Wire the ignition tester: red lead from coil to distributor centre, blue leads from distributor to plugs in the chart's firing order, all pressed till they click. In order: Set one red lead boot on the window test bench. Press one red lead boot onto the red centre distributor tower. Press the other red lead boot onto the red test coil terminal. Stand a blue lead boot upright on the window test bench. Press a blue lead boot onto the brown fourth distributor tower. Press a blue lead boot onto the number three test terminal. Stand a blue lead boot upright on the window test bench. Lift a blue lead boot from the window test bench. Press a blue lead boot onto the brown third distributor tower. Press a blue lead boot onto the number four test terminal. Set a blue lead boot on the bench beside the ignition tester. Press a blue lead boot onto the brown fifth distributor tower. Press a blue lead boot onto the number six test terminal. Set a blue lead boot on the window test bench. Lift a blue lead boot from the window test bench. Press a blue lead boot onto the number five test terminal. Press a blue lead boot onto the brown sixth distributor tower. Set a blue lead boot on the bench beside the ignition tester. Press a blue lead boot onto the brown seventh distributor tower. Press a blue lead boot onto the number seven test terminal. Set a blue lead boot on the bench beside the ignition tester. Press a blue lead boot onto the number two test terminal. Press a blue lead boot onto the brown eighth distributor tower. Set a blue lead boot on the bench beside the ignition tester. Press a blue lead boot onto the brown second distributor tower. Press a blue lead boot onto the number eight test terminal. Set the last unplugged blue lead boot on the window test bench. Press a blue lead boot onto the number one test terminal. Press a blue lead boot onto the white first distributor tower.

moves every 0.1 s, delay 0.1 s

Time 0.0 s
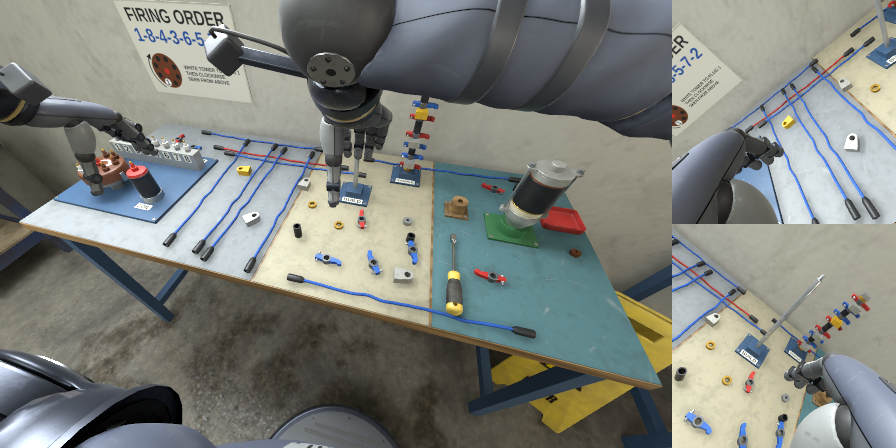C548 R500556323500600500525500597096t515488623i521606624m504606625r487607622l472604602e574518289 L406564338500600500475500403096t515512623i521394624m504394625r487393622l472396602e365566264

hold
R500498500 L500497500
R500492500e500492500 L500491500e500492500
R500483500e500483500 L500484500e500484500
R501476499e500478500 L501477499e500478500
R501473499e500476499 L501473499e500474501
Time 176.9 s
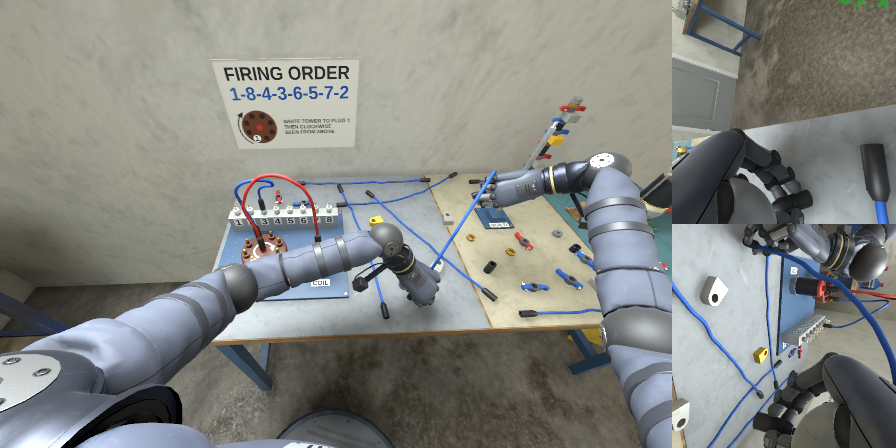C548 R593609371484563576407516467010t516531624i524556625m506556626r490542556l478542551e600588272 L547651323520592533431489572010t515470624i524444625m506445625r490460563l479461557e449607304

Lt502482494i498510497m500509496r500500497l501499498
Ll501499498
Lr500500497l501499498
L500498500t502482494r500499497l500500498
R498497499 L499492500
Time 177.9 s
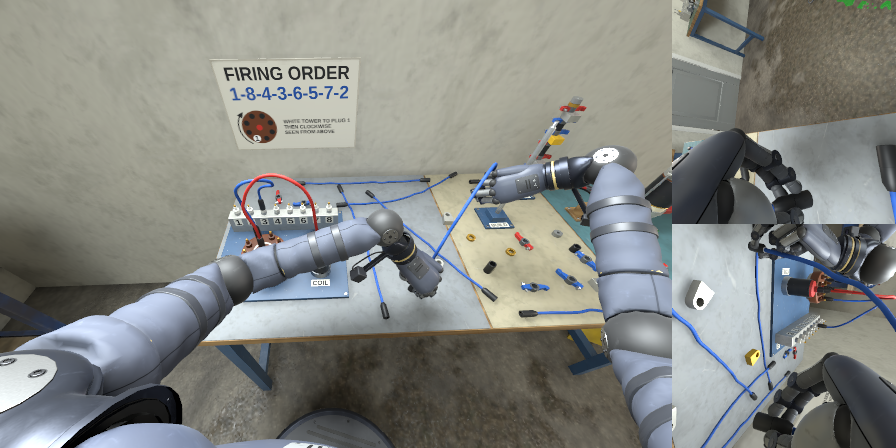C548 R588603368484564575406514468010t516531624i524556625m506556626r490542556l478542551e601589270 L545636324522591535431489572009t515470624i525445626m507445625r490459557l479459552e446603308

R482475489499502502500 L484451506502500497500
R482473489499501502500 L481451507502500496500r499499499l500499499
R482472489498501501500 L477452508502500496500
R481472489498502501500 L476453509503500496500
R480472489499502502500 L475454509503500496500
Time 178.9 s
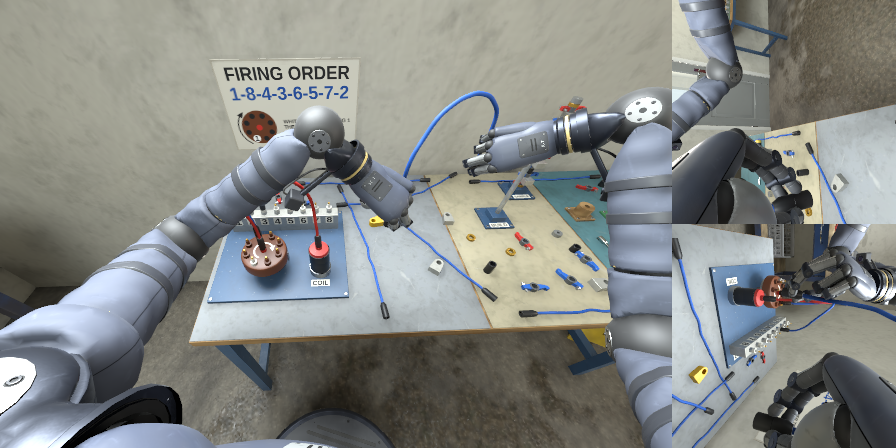C548 R567572355487567573404508475010t516532624i524556625m506556626r490542556l478542551e602587271 L520582334537582543430494572009t515470624i525445625m507445625r490458556l478458551e427586317

R481472488499501502500 L476454509503500496500
R482473489499501502500 L477455509503500496500
R484476490499502501500 L480460508503500496500
R487480492499501501500 L483467506502499497500
R490485494499501501500 L488475504501499498500
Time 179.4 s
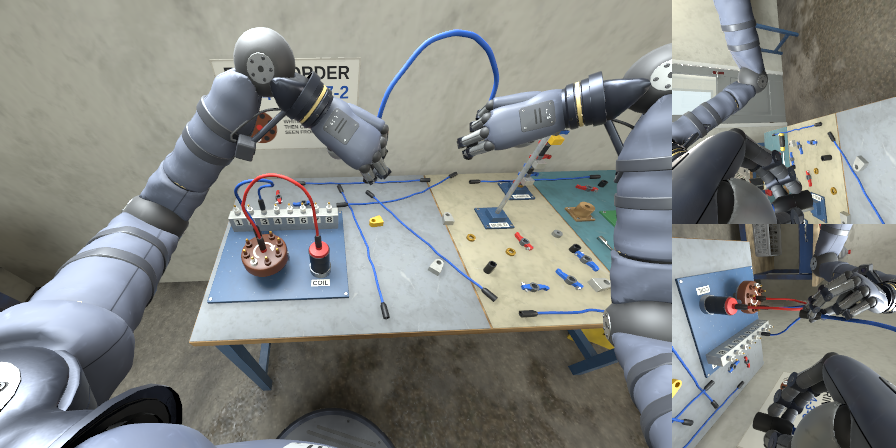C548 R559559350487568572403505477010t516532624i524556625m506556626r490542556l478542551e600582275 L510561338542577547430495571009t515470624i525445625m507445625r490458556l478458551e421576320

R493490496 L492482503501500498500
R496495498 L496491502
L499497501
R500500500
hold
B500500501
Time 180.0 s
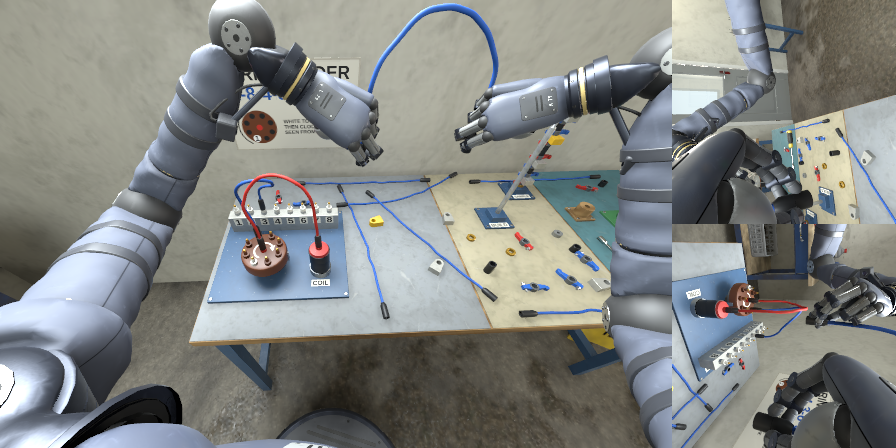C548 R557557349487569572403505478010t516532624i524556625m506556626r490542556l478542551e600581276 L508557339544576548430496571009t515470624i525445625m507445625r490458556l478458551e420573320

B500500508
B500500522
B500500539
R497499501 L497500500 B500500554
R496499501 B500500563
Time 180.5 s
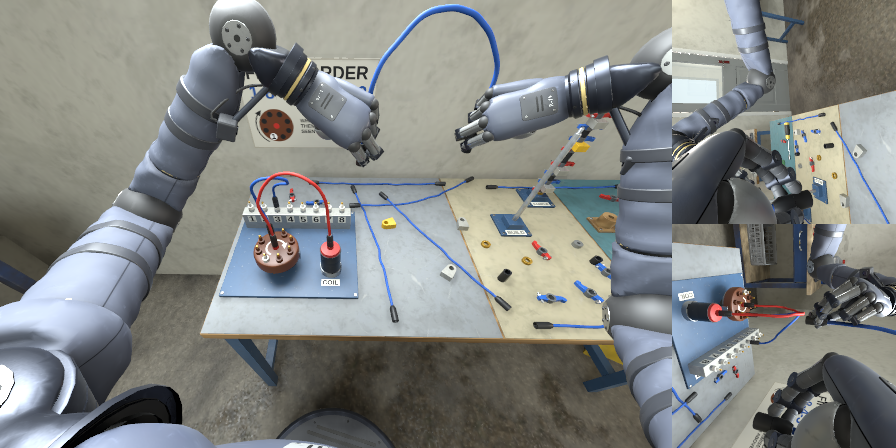C548 R557557349487568572403504478010t516532624i524556625m506556626r490542556l478542551e599581276 L508557338543576548430496571009t515470624i525445625m507445625r490458556l478458551e420573320

L497499500 B500500569
R499500499 B500500570
B500500568
B500500562
B500500552
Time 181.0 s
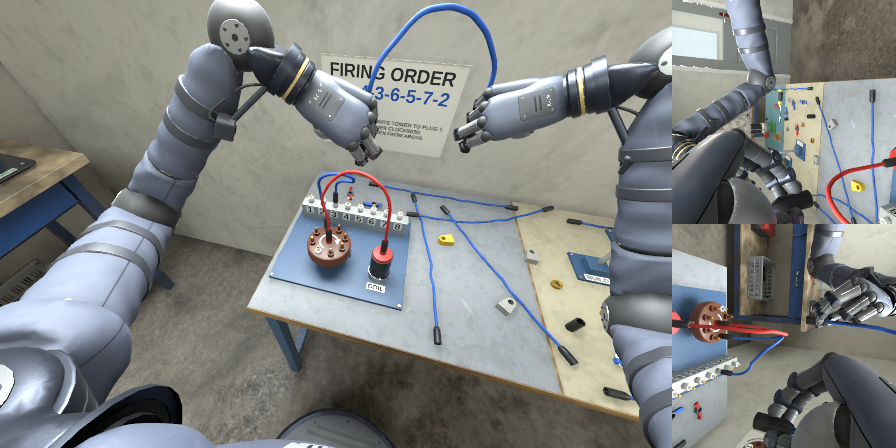C548 R557557350487569572403505478010t516532624i524556625m506556626r490542556l478542551e600581276 L508557339544576548430496571009t515470624i525445625m507445625r490458556l478458551e420573320

L501500500 B500500539
R502500499 B500500524
L503500499
R503500499
hold
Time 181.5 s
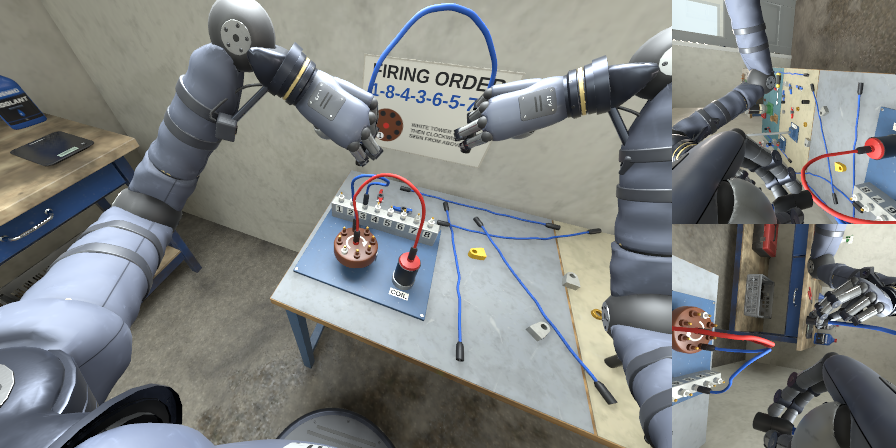C548 R557557349487569572403505478010t516532624i524556625m506556626r490542556l478542551e600581276 L508557339544576548430496571009t515470624i525445625m507445625r490458556l478458551e420573320

hold
hold
hold
hold
hold
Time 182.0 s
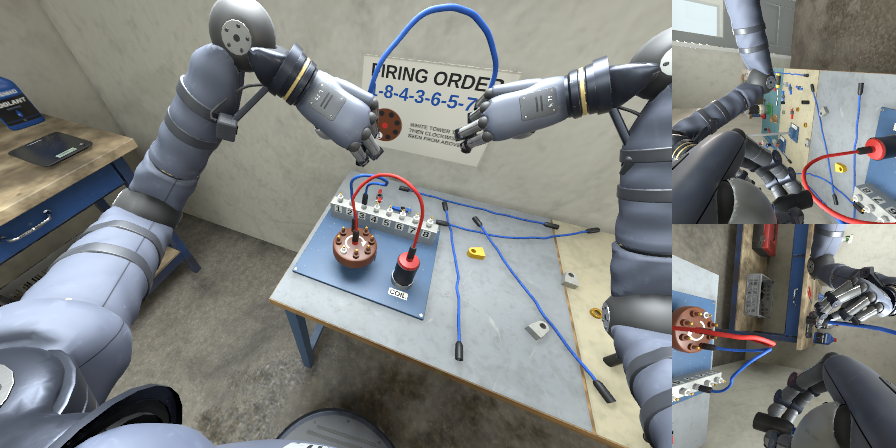C548 R558557349487569572403505478010t516532624i524556625m506556626r490542556l478542551e600581276 L508557339544576548430496571009t515470624i525445625m507445625r490458556l478458551e420573320

R505505503 L498506498500502500500
R509511506500499500500 L494513496500504500500
R516518509500498500500 L491520494501507499500
R521522512500498500500 L489526492501510499500
R525529516500498500500 L486534491501512499500
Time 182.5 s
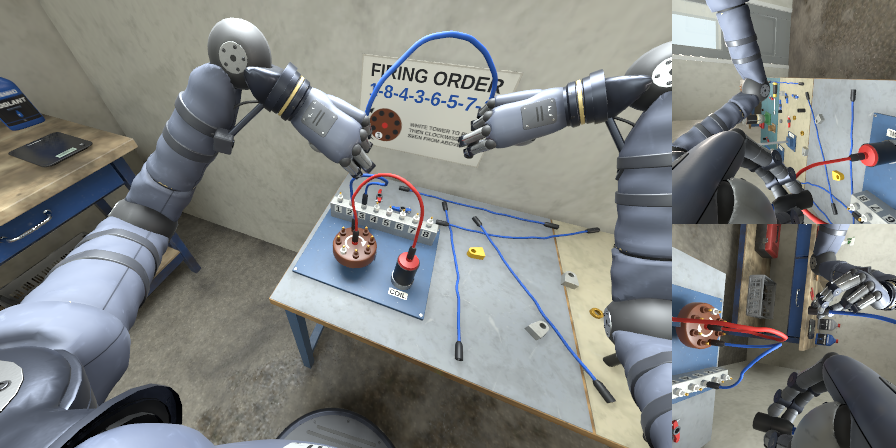C548 R564564353485569571403505476010t516532624i524556625m506556626r490542556l478542551e601583274 L505565336549575544437496578009t515470624i525445625m507445625r490458556l478458551e416580316

R525534519500497499500 L484540492500512499500
R519536522500497499500 L483544495500511500500
R510536523 L483544499501509500500
R499536524 L485543504501507500500
R489535525 L487541508500504500500
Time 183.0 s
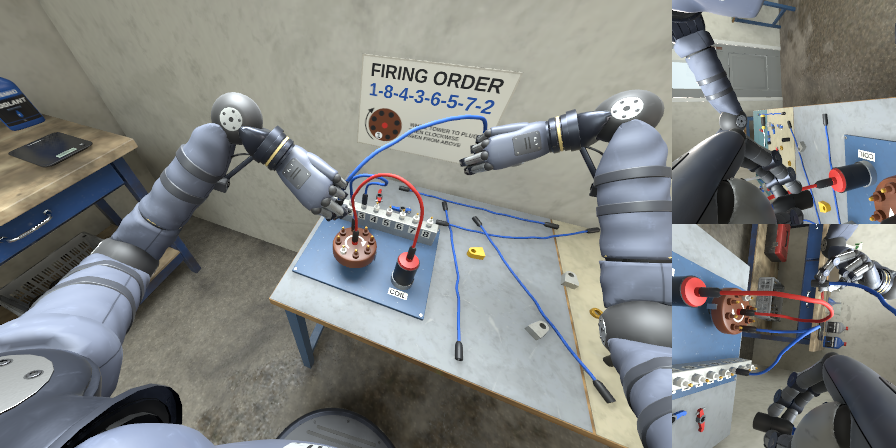C548 R571584365483569571404505472010t516532624i524556625m506556626r490542556l478542551e599586274 L496588334557574535452495588009t515470624i525445625m507444626r490458556l478458551e406592305

R480533525 L490537511
R474531524 L493533514
R471529521501501500500 L496529516500499500500
R470527518 L499525515
R470525515500501500500 L502520515500499500500
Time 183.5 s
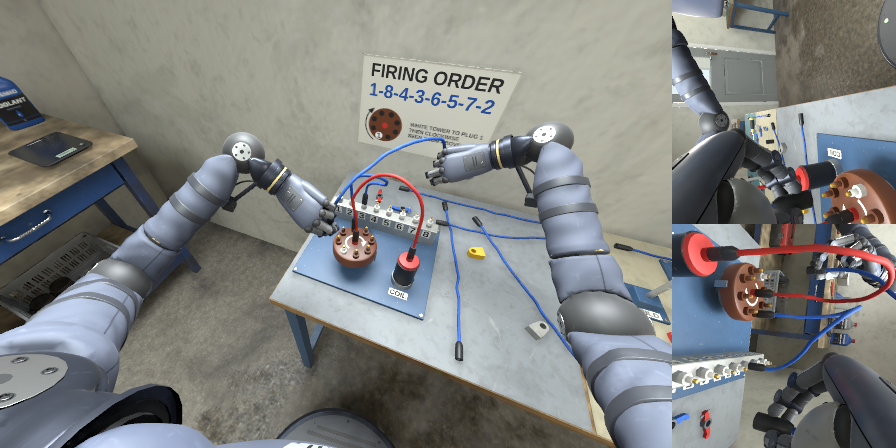C548 R558600377483568571404505473010t516532624i524556625m506556626r490542556l478542551e588590279 L493605341558574534453496588009t515470624i525445625m507444626r490458556l478458551e405597300

R470523513500501500500 L504517516501498500500
R470521510500501500500 L506514516
R471519508500501500500 L507512515500499500500
R473516506 L508509514
R474514505 L508508514
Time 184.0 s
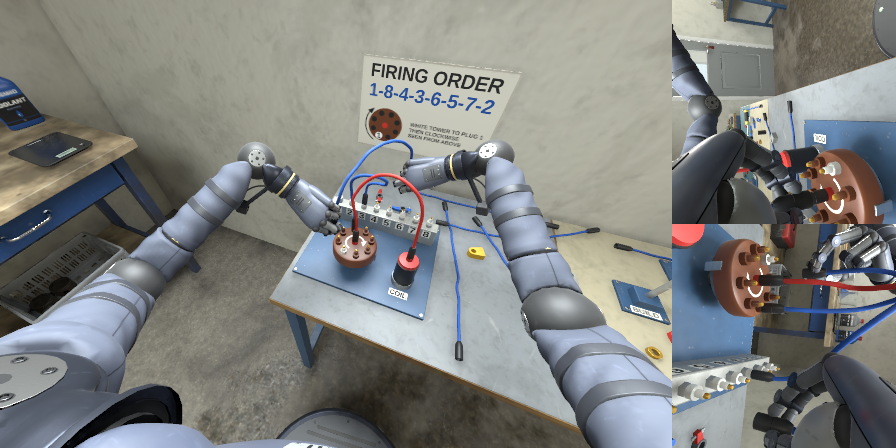C548 R542612383485569571404505474010t516532624i524556625m506556626r490542556l478542551e578593282 L497613350557574535451496587009t515469624i525445625m507445626r490458556l478458551e410599302

R475513504 L508507514
R476513503500501500500 L508506513
R479510503 L507505511
R483508502 L506503509
R488505501 L505502507501499500500
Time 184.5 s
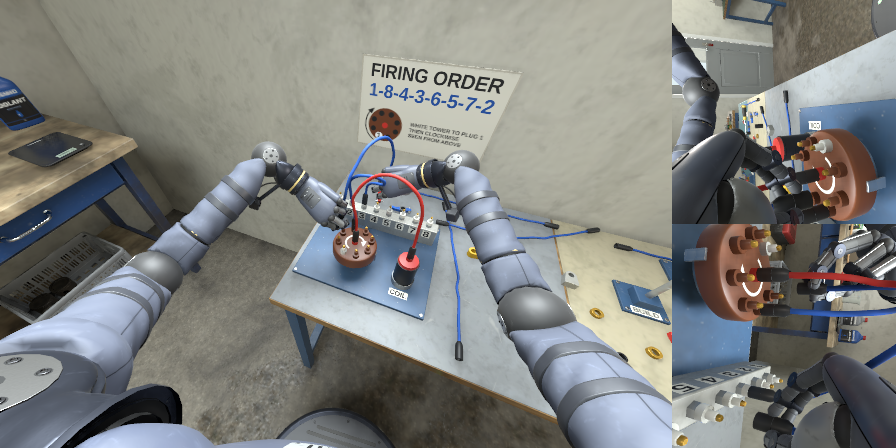C548 R530618385485569571403505475010t516532624i524556625m506556626r490542556l478542551e571594284 L500616356557574535451496587009t515469624i525445625m507445626r490458556l478458551e416599305

R492504500 L504502505
R495502500
hold
hold
hold
R501500500 L500501500
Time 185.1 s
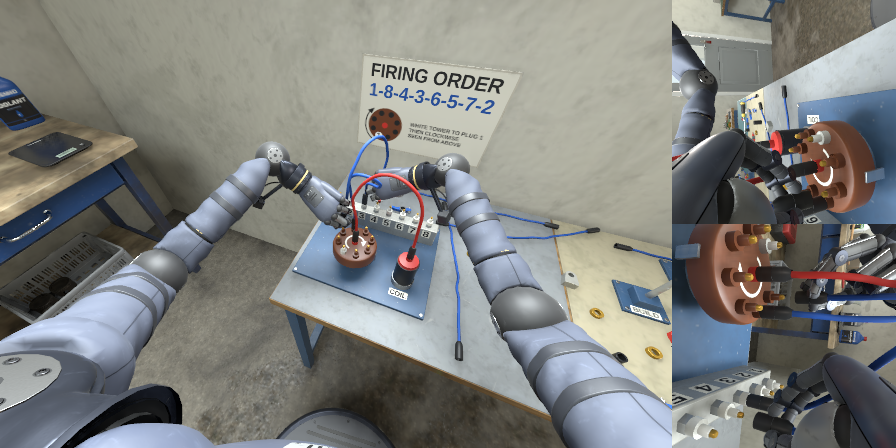C548 R528619385485569571403505475010t516532624i524556625m506556626r490542556l478542551e570595284 L501617358557574537451495587009t515469624i525445625m507444626r490458556l478458551e417599306

R501502500 L500503500
R500504500500500499500 L500505500499500501500
R500506499499500499500 L501506500
R500507499499500499500 L501507500
R500508499 L500508500
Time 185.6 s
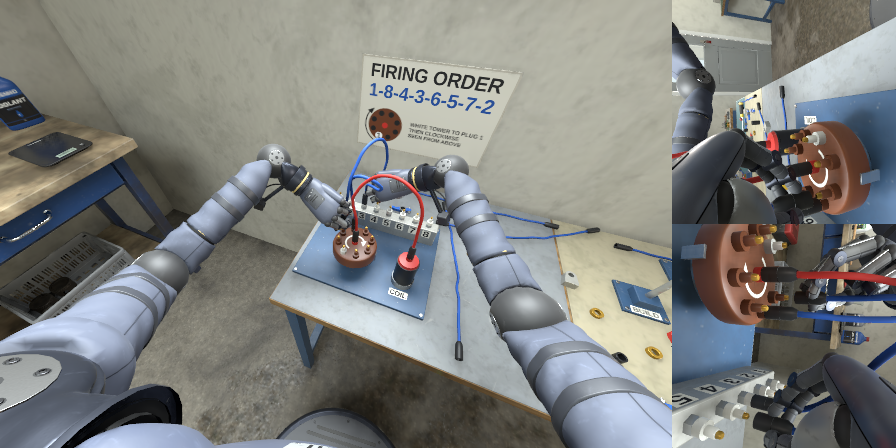C548 R528621385486569571403506475010t516532624i524556625m506556626r490542556l478542551e569595284 L502619358556575536451495587009t515469624i525445625m507445626r490458556l478458551e418600305

R500508500 L500509500
R500509500 L500509500
R500507500 L500507500
R500505500 L500505500
hold
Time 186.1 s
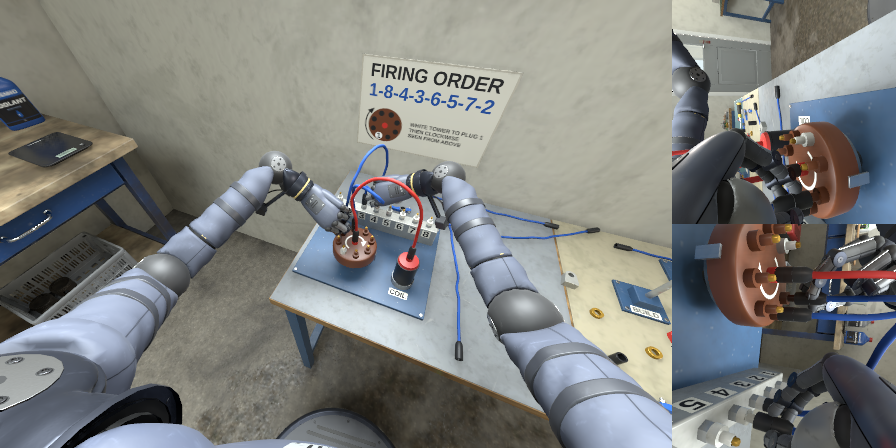C548 R528625385486569571403506475010t516532624i524556625m506556626r490542556l478542551e569596283 L502623358556574536451495587009t515469624i525445625m507445626r490458556l478458551e418601305

hold
hold
R501505501499500500500t503529488i497488495m499486492 L500504501t503471489i496514494m498515493r500499501l500501501
R502508502t505540480i496482492m499480489 L501508502499500501500t506460480i494520490m497520488
R503512503498500501500t505541479m499480489 L501512504497500501500t506459479i494521490m497521488
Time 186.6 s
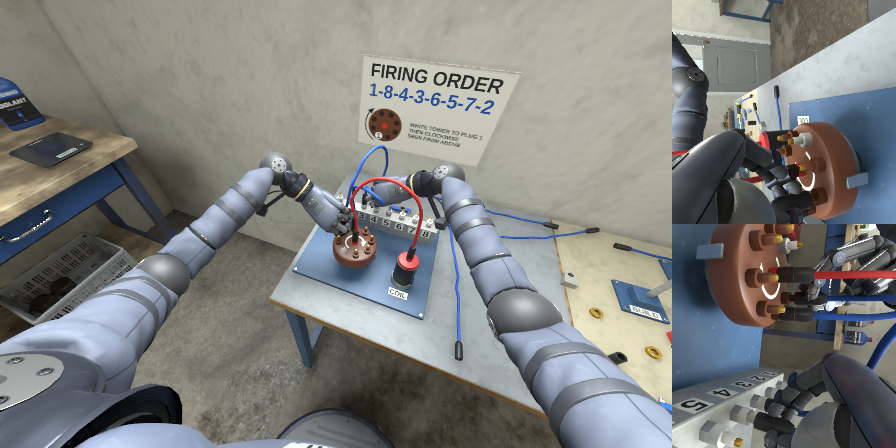C548 R529626386486569571403506475009t516532624i523556625m506556625r490542556l478542551e568596284 L502624359556575536451495587008t514469624i525446625m508445626r490457556l478458551e418601305

R503516504497500501500i497481491m499480489 L500514506496500501500t506459479r500500499l501500500
R504519506497500502500 L501518507496500501500
R504522506496500501500t506541479i498480491m500480488r500501500 L501521509496500501500t507459479i495522490m498522487
R505522506 L501519509
L502518509
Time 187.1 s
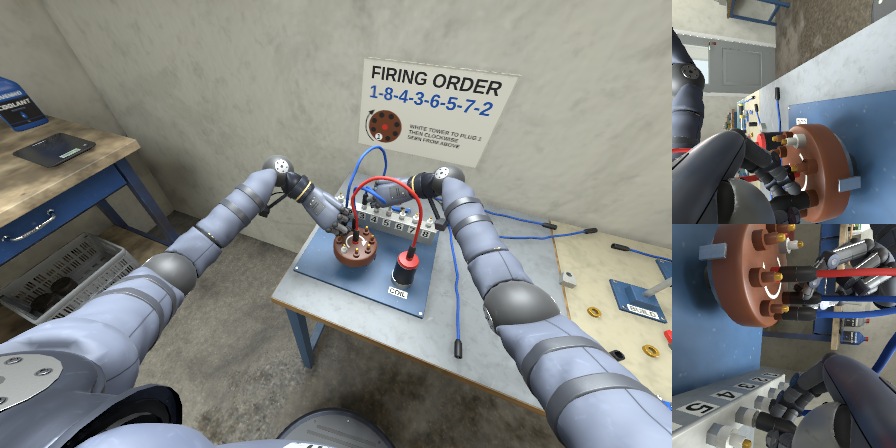C547 R530628388483570569403502474008t514533624i519557625m505556625r490543556l478542551e567593289 L502627361557575532451500587007t512468624i524446626m506444626r490457556l478459551e421601309

R504518505498501499500 L502515507500500502500
R501512503500501498500 L501512504502500502500
R499509502501500497500 L501509501502500501500
R498506500501500497500 L501506499502500501500
hold
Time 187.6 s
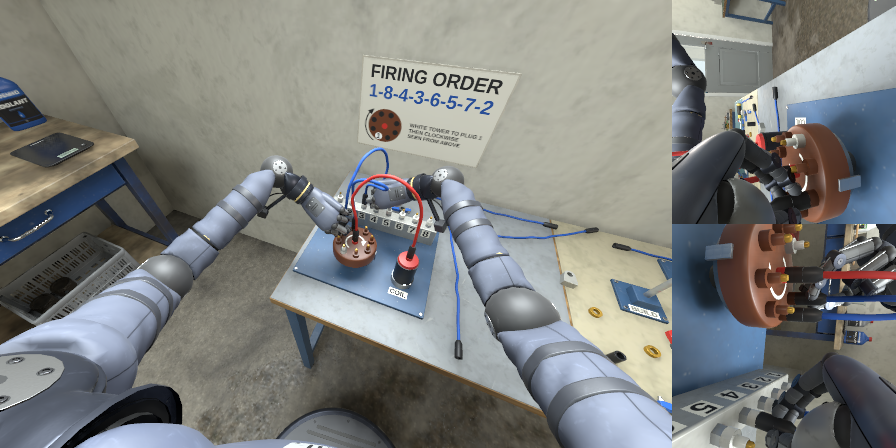C548 R529628386486569571403506475008t515532624i519556625m505555625r490543556l478542551e568596284 L501626359557575535451496587007t513469624i524447626m506445626r490457556l478459551e418602305

R499505501 Lt508457478i494522489m498522487
hold
L501506501
Rt505541480 Lt507457480i494521490m498522488
R500505501500500500500t504531487i502486494m500487493r500499502l500499501 Lt505467487i496513494m499514492r500501502l500500501
R500504501t502511496i503498498m501501498r500496504l500499503 L500505501t502488496i499497499m500499497r500501503l501502505
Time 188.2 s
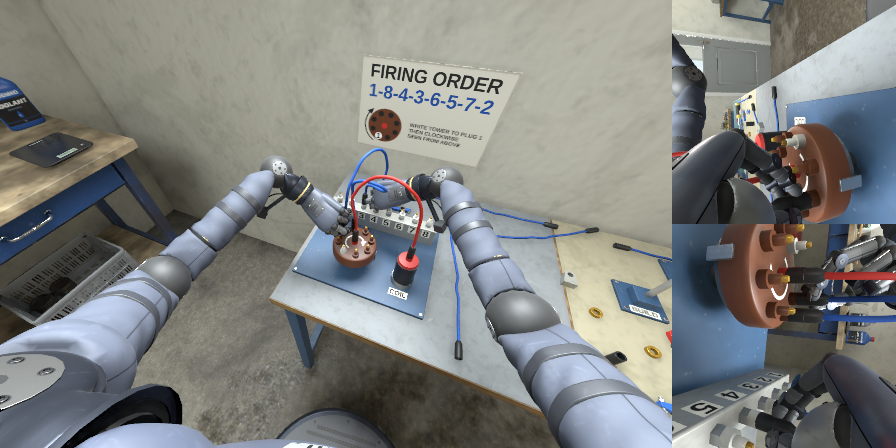C548 R529628386486569571403506475009t515532624i520556625m505555625r490543557l478541551e568597284 L502626358557574536451496587008t513470625i524448626m507446626r490457556l478459551e418602305

R500502500t500496500i503509501m501511500r500498508l501497506 L499503500t502502499i500486500m500488499r500502508
R501500498t500494500i501512501m501512500r500499507l501498507 L497501499t501504500i499486500m498487500r500501505l501502507
R501495494t500493501i501511501m500511501r500500505 L496495496t501506500i500486499m499488500l500501506
R502489491t500495500i501505500m500504500 L494489494t501504500i499492499m499495500r500500502l500500504
R507486489t500499500i501500500r500500501l500500501 L492487492t500501500i500498500m499500500r500500502l500500503
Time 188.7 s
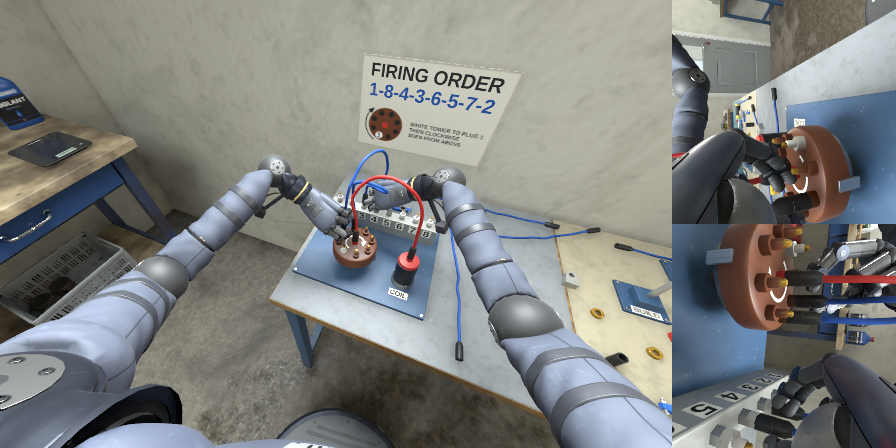C548 R529626383486569571403506475028t515526625i524569625m506569625r490540565l479539559e570598281 L500624357556575535451496587028t515474624i524431625m507431625r490459563l479461560e416601303

R512485490i500499500m500499500r500500501 L489487490i500502501r500500502l501500500
R518484491i500499500 L488487487r500500502l500500499
R522483491 L488488485
R528482491 L488488483
R533481492 L489488481500501499500
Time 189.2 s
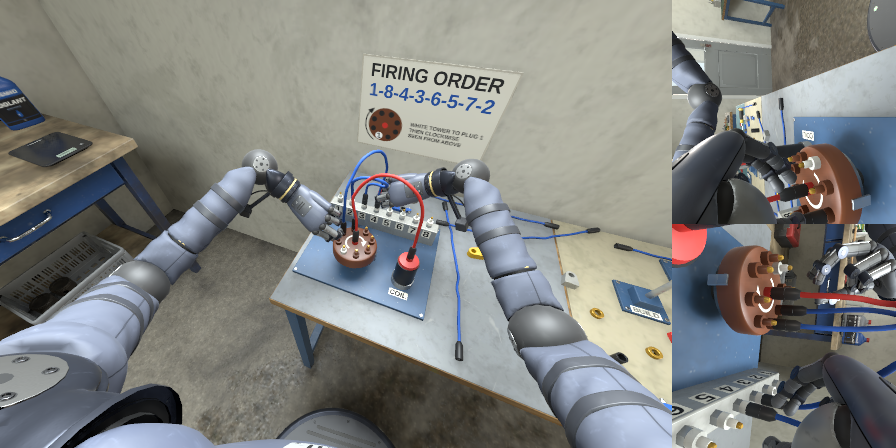C548 R539617378486569571403506475027t515526624i524568625m506568625r490540566l478539559e579599278 L494617350556575535451495587026t515474624i524433626m506433625r490459566l478461560e408600300

R537478492500499500500 L490487480e482495492
R538476490 L491485480499501500500
R538474487500499500500 L493482480499502500500
R537472484500499500500 L496479480
R536470481500499500500 L499475481500501500500
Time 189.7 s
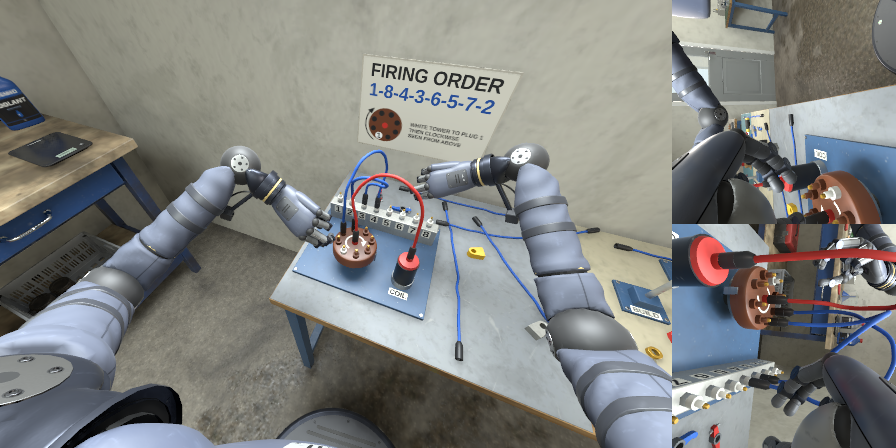C548 R559604371485569571404506474027t515526624i524568625m506568625r490540566l478539559e591595274 L489608339557575534453496588026t515474624i524433626m506433625r490459566l478461560e400598297

R534469478 L502471482500502500500
R532468475499500500500 L506467484500502500500
R531468472498501500500 L509465485500502500500
R529471470497504499500 L513465487500503501500
R526475470496507499500 L516467489501503501500
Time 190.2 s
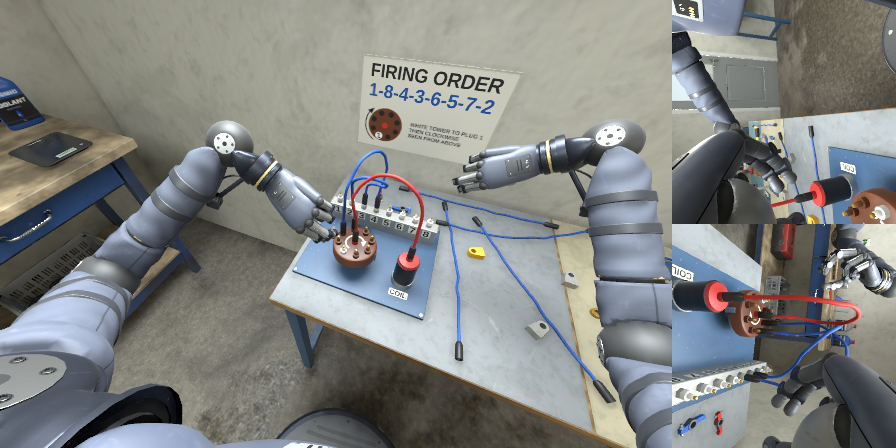C548 R577587357487571569403506475027t515526624i524568625m506568625r490540566l478539559e603591267 L493590330558575532456495590026t515474624i524433626m506433625r490459566l478461560e402593302

R524480470494510500500 L519470492502503500500
R522482470493513500500 L520474495502503500500
R520483470492515500500 L519479499503502500500
R518484471492516500500 L519483501504501499500
R515484474492516501500 L520486502504499498500
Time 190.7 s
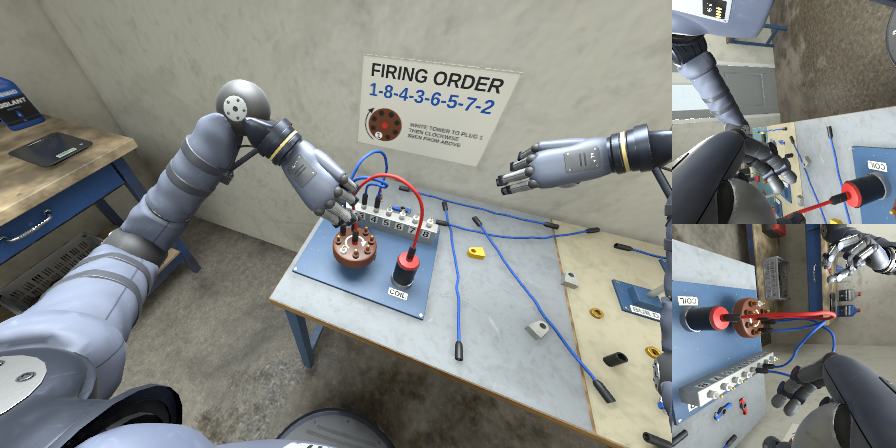C548 R589577340503579561400505499027t515526624i524568625m506568625r490540566l478539559e613589258 L503577328559573533460491591026t515474624i524433626m506433625r490459566l478461560e413587312

R512483477492516501500 L520487503504498498500
R508482481493517501500 L519487504505498497500
R504482485493517502500e512485493 L518487503505498497500
R499483490494517502500e513482494 L518487503504498498500
R496484493494517502500e509484498 L519486503503499498500
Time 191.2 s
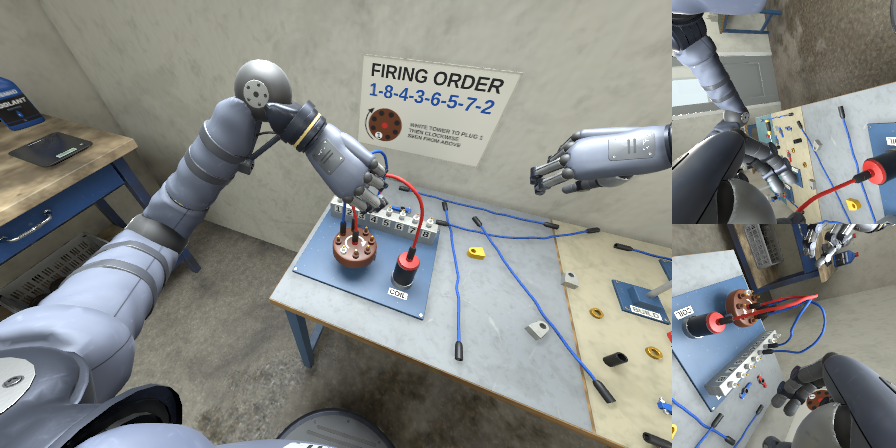C548 R593568330518586547405504530027t515526624i524568625m506568625r490540566l478539559e619582253 L514570330561568541456485589026t515474624i524433626m506433625r490459566l478461560e421583317

R494486495494518503500 L519485502503500498500
R493487497495518503500 L518485503503500498500
R491486498495517503500e502486507 L518485502
R491486498495517504500e504481505 L518484502502500498500
R493487498496515503500e503482505 L517486501
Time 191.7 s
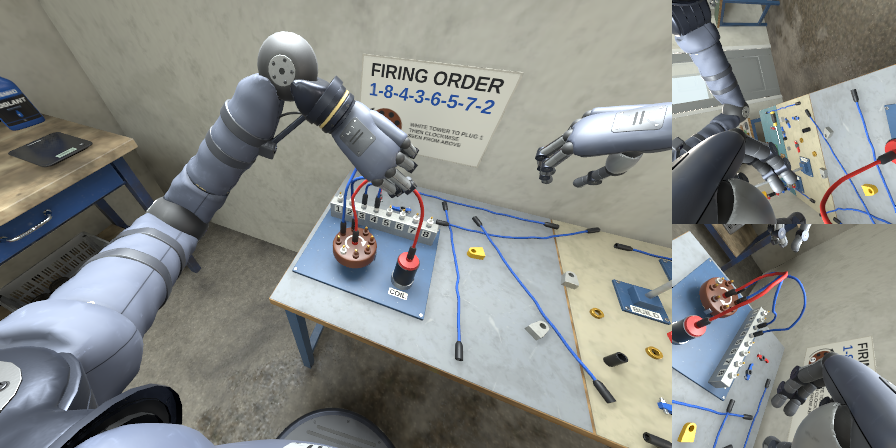C548 R589561328526592531419503558027t515526624i524568625m506568625r490540566l478539559e621574256 L524561332563564544456483588026t515474624i524433626m506433625r490459566l478461560e431578321

R494490499497512503500e503485503 L514488501502500499500
R495492500498509502500e504487500 L510491501
R497494500499507501500e502490501 L506493501501500499500
Re501495500 L503496500
R499499500500501501500
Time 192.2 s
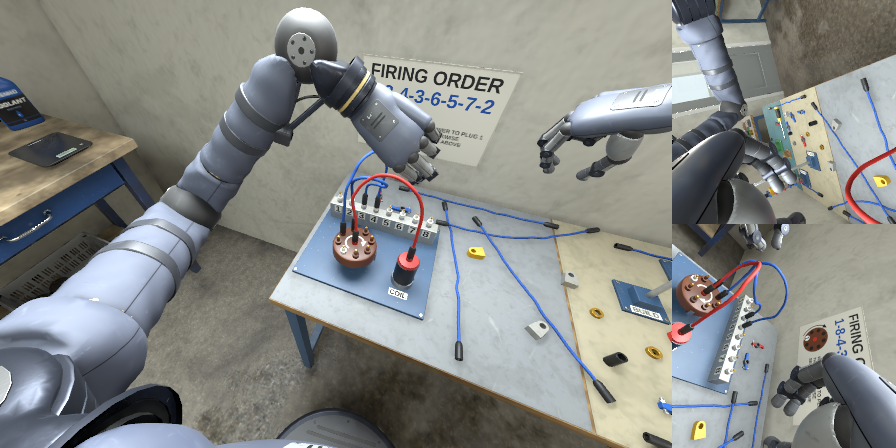C548 R587557327528593523429504570027t515526624i524568625m506568625r490540566l478539559e622568257 L529557332563563545456482588026t515474624i524433626m506433625r490459566l478461560e436575323

hold
hold
B500500499
B500500489
B500500472
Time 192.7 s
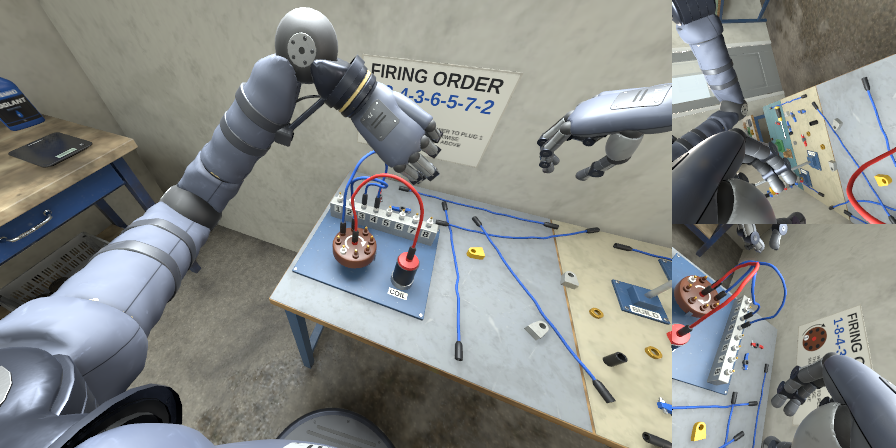C548 R587557327527593523429503571027t515526624i524568625m506568625r490540566l478539559e622568257 L529557332564563545456482588026t515474624i524433626m506433625r490459566l478461560e436575323

R501500498 L502500499 B500500456
B500500453
R503501498 B500500463
R500500500 B500500482
R496499502 L496500501
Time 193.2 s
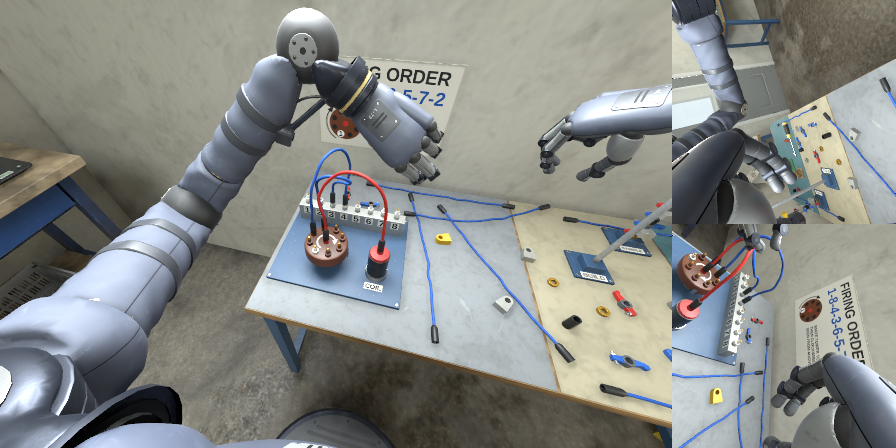C548 R587557327527594523429502571026t515526624i524568625m506568625r490540566l478539559e621568257 L529557332563563545456481588026t515474624i524433626m506433625r490459566l478461560e435575323

hold
hold
hold
hold
hold
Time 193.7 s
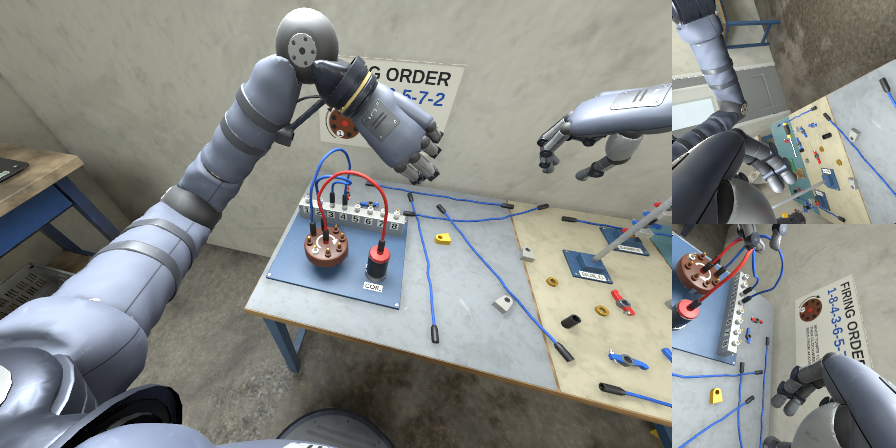C548 R587557328527593523429503570026t515526624i524568625m506568625r490540566l478539559e622568257 L529557332564563545456482588026t515474624i524433626m506433625r490459566l478461560e436575323

hold
R503505496499502501500t500499500i500501500m500501500 L501504498t500501500i500499500m500498500
R509511492499505501500 L504509496501500500500
R515517486499507502500 L507514493
R519522481498509504500t500499500 L509518491502501499500i500499500
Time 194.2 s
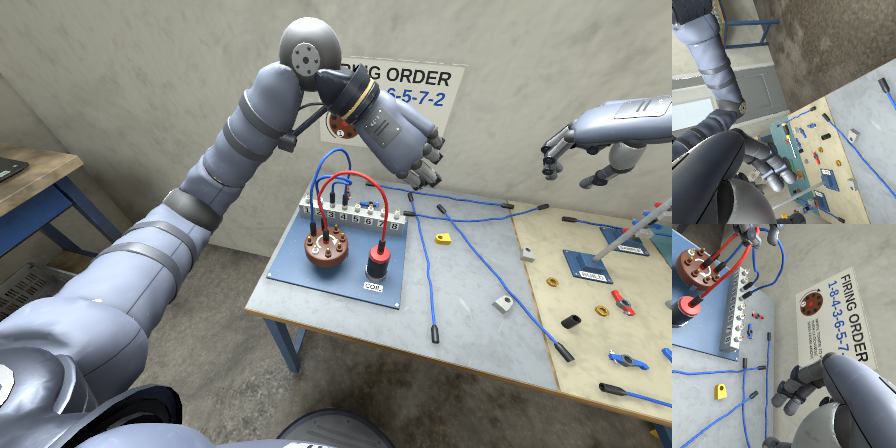C548 R591561324527594520434503575028t515525624i524568625m506569625r490540566l478539559e624571251 L531561330564562546456481588028t515475624i524432626m506431625r490459566l478461560e436577322

R525528477497513505500 L510523489502501498500
R528532474496515505500 L511526489503501499500
R529533472497515505500 L511527488503501499500
R529531473497514505500 L511525488
R527527475497513505500 L510523489502500499500
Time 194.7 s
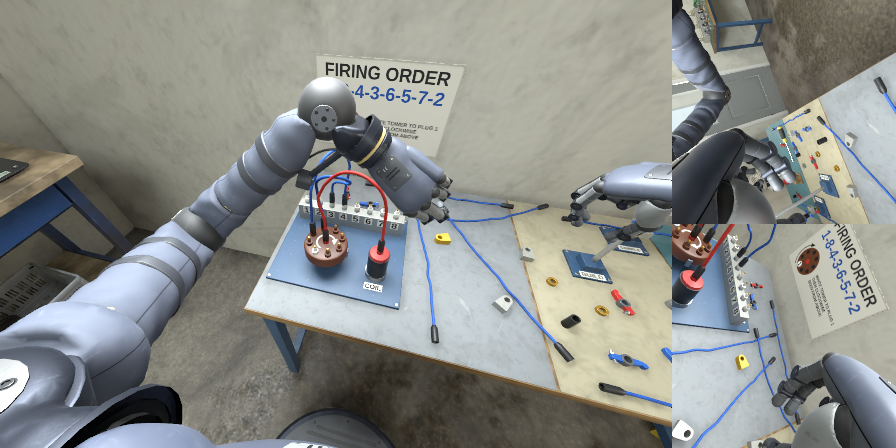C548 R605578310521597509455502589029t515525624i524568625m506569625r490540566l478539559e631575225 L536574325566559547457478587028t515475624i524431626m506431625r490459566l478461560e436587318

R524524477498513505500 L509520491502500499500
R521522480499511504500e502489456 L508519492502501499500
R519521482499510504500e498498466 L507518492502501499500
R519522481498510504500e493514474 L507518492
R522523480498511504500 L508519492502500499500
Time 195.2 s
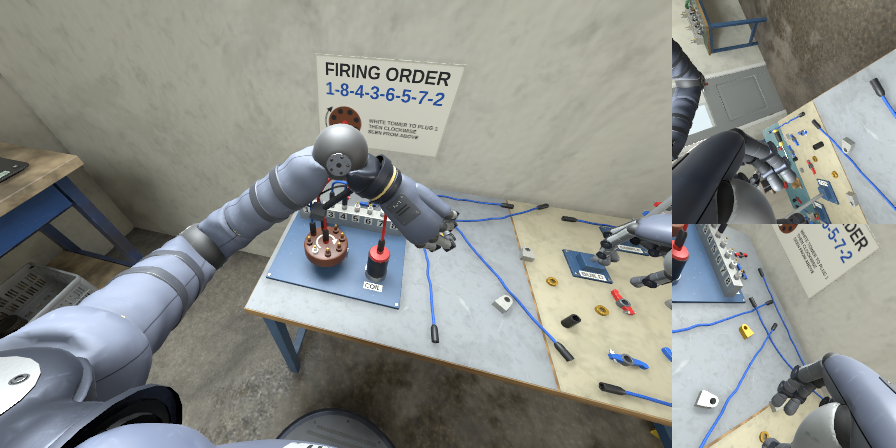C548 R617591298513599502476501597029t515525624i524568625m506569625r490540566l478539559e631573203 L541585320567556549457476587028t515475624i524431626m506431625r490459566l478461560e437593315

R525525477499513505500 L509521491502501499500
R528528474499514505500 L510523490502501499500
R530531471499515506500 L511525489502501499500
R531533470499516506500 L511527488503501499500
R530535470500515506500 L512528488503500498500
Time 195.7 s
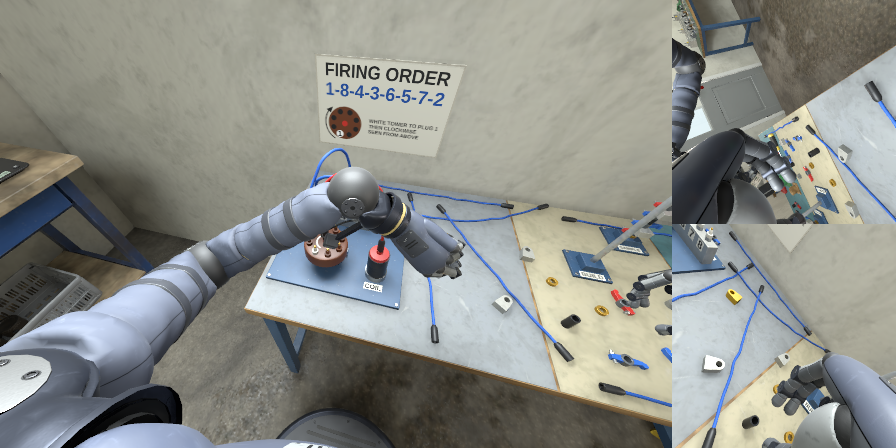C548 R632607283502600500503500600029t515525624i524568625m506569625r490540566l478539559e618594192 L547599314569552550458472586028t515475624i524431626m506431625r490459566l478461560e437601310

R529537472500515506500 L513529487502500498500
R526541475500513505500 L513530487502501499500
R522543479500511504500 L512529488503501499500
R516540484500508503500 L510526489503501499500
R511534489500506501500 L509521490502501499500e503513487
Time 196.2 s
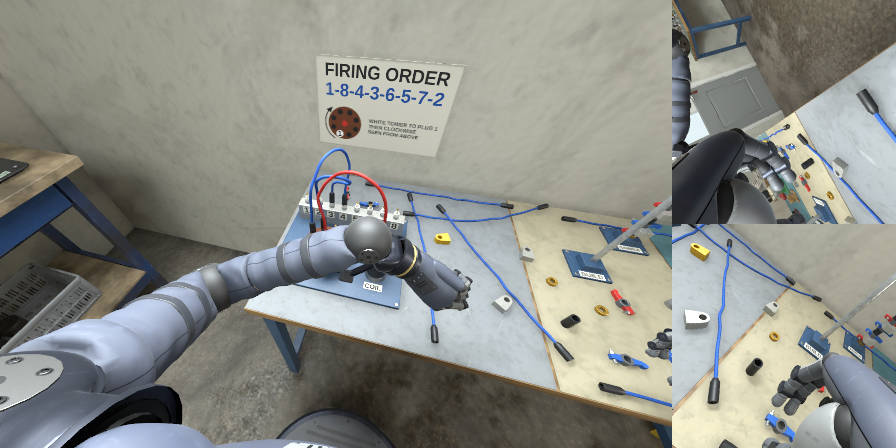C548 R643627272494600501522500597029t515525624i524568625m506569625r490540566l478539559e605605184 L553612308571548552458470585028t515475624i524431626m506431625r490459566l478461560e439609303

R507526494500504500500 L507516493
R504520497500502500500 L504511495501500499500
R501511499 L502506497
hold
hold
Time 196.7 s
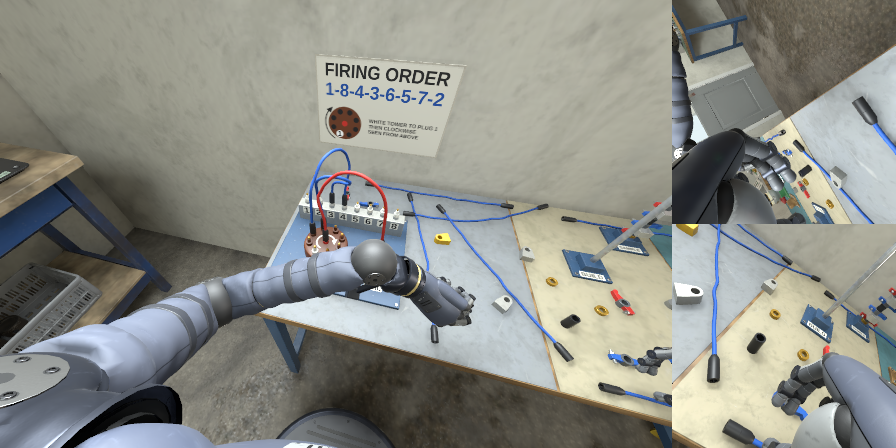C548 R645636270493600501526500597029t515525624i524568625m506569625r490540566l478539559e602608182 L556618306571546552458469585028t515475624i524431626m506431625r490459566l478461560e440612299

hold
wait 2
R497507500t500503500i500499500m500499500
R495515501t501510498i499495499m500496499r500500498l501501499
R493524502501500501500t500504499i500498499m500498499r500500499l501500500
R492529503t501509498i499495499m500495499r500500498l500501499
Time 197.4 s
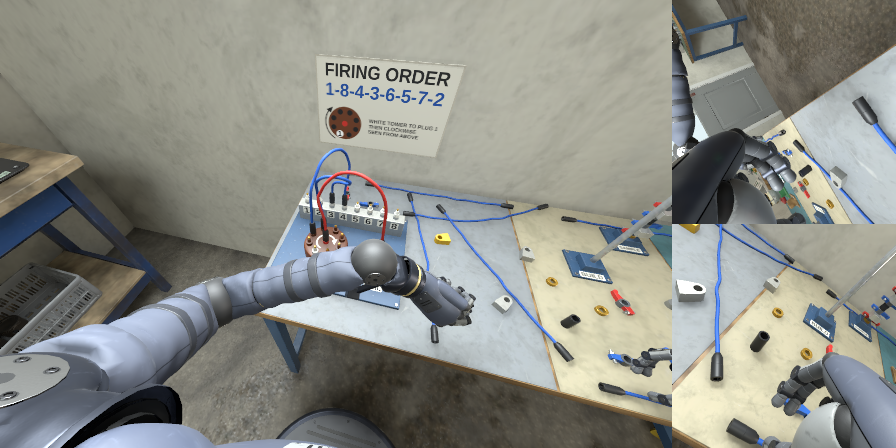C548 R644640270493600502526500597021t515530624i523566625m506567625r490540565l479539559e599610182 L556618306571547552458469585028t515475624i524431626m506431625r490459566l478461560e440612299

R493529502t500496501i500502501m500501501r500500501l500500501
R495526501
R498520501
R499513500
R500506500
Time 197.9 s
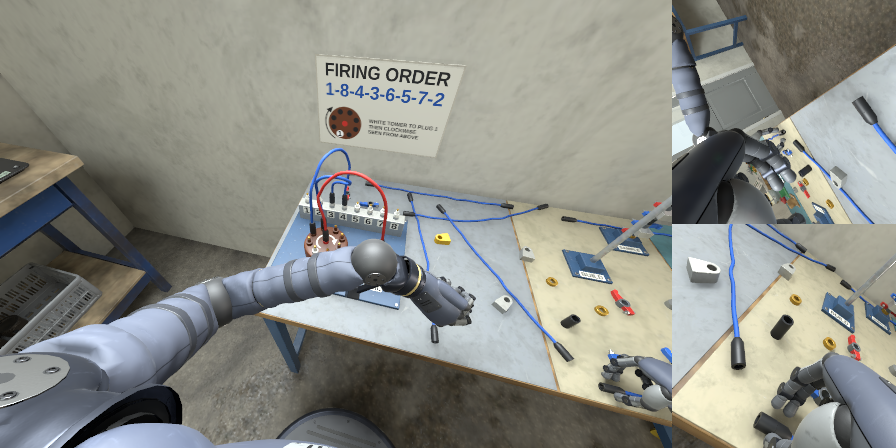C548 R642653271493600502526500597024t515528624i523567626m506567625r490540566l479539560e595613183 L556618306571547552458469585028t515475624i524431626m506431625r490459566l478461560e440612299

hold
hold
hold
Rt500505500i500494500m500495500
hold
Ri500494500m500495500
